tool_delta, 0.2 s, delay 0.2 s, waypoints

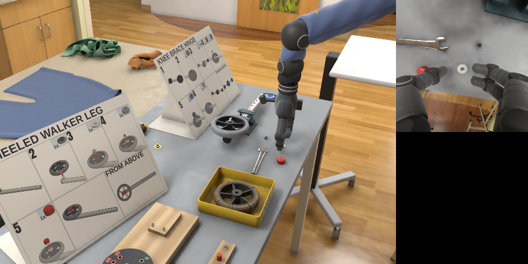R 282 740 1191, 1 100 -1, 31 1 95, 48, tips 0 -41 169, 15 29 160, -15 30 160. Base. Camera 1585, 0 51 86, 100 -1 0

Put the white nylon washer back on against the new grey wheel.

R499501499500500500484t500513490i500498499m500496500 B499500500
